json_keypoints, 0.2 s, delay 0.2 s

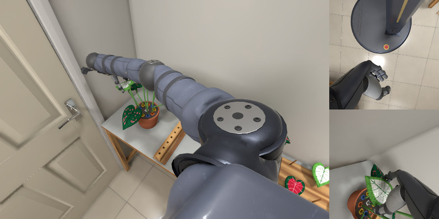R 636 -494 1086, -36 -11 -92, 41 -91 -6, 79, tips 15 1 125, 24 95 125, 6 95 125, -10 43 57, -22 41 52. L -96 308 594, -61 52 -59, -40 44 80, 21, tips 15 -29 124, 21 -64 125, 4 -65 125, -12 -65 122, -28 -67 109. Base. Head -56 49. Camera 94 -65 1636, 37 -55 -75, -83 -56 0
{"right": {"points": [680.3, -481.4, 1197.2, 616.2, -449.4, 1088.9, 656.8, -539.4, 1083.5], "thumb": [15.5, 0.9, 124.7], "index": [23.9, 94.6, 125.4], "middle": [6.3, 95.1, 125.3], "ring": [-10.1, 42.6, 57.3], "little": [-21.6, 40.8, 52.2]}, "left": {"points": [-22.4, 245.7, 664.8, -104.2, 317.3, 610.0, -87.8, 299.3, 577.3], "thumb": [14.9, -28.6, 124.4], "index": [20.9, -64.4, 125.4], "middle": [4.1, -64.5, 125.0], "ring": [-12.4, -65.1, 121.7], "little": [-27.7, -67.3, 109.3]}, "base": [0.0, 0.0, 0.000], "head": [-0.978, 0.849]}

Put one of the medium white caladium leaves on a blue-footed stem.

{"right": {"points": [680.2, -481.5, 1197.4, 614.8, -446.4, 1089.3, 658.1, -542.5, 1083.5], "thumb": [15.3, -3.2, 124.4], "index": [24.0, 99.1, 125.3], "middle": [6.3, 98.7, 125.2], "ring": [-10.2, 42.8, 57.1], "little": [-21.2, 40.8, 52.2]}, "left": {"points": [-22.5, 245.6, 664.8, -104.2, 317.3, 610.1, -87.8, 299.3, 577.2], "thumb": [14.8, -28.7, 124.9], "index": [20.9, -64.5, 125.4], "middle": [4.1, -64.8, 125.7], "little": [-27.6, -67.4, 109.2]}, "base": [-0.2, 0.0, 0.000]}
